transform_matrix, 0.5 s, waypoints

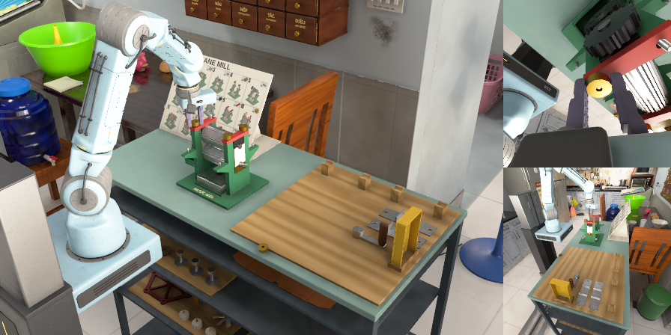R 449 26 213, 0 0 -100, 89 -45 0, 25. Base. Camera -562 -1096 955, 64 57 -52, 65 -76 -3
matrix: 0.450 0.893 0.004 0.449 0.893 -0.450 0.004 0.026 0.005 0.001 -1.000 0.213; gripper: 0.025
base: 0.000 0.000 0.000

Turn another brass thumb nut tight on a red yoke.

matrix: 0.998 0.065 0.003 0.458 0.065 -0.998 -0.001 0.032 0.003 0.001 -1.000 0.213; gripper: 0.000
